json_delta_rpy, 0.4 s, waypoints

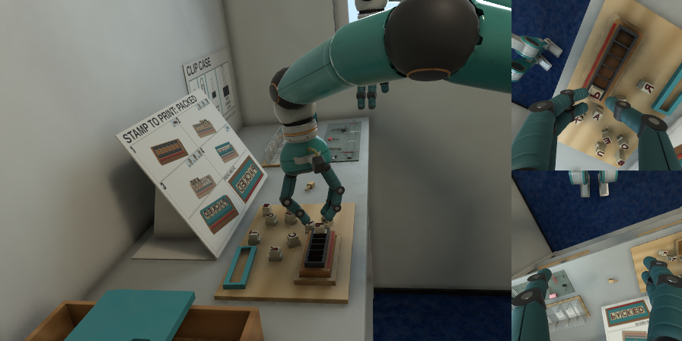R 480 0 222, 0 0 -100, 0 100 0, 126, tips 0 -75 146, 12 74 147, -12 74 147. L 510 316 76, -8 0 -100, 76 65 -6, 24, tips 0 21 145, 12 -20 147, -12 -20 146. Camera 194 975 446, 51 -78 -35, -86 -50 -15

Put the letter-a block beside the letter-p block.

{"right": {"position": {"x": -0.1, "y": -0.1, "z": 0.0}}, "left": {"position": {"x": 15.8, "y": -18.2, "z": 7.1}, "rotation": {"roll": 0.1, "pitch": -2.3, "yaw": 20.3}, "grip": 0.13, "thumb": {"thumb_x": 0.0, "thumb_y": -4.9, "thumb_z": -1.5}, "index": {"index_x": 0.0, "index_y": 5.5, "index_z": -1.4}, "middle": {"middle_x": 0.0, "middle_y": 4.9, "middle_z": -1.4}}}
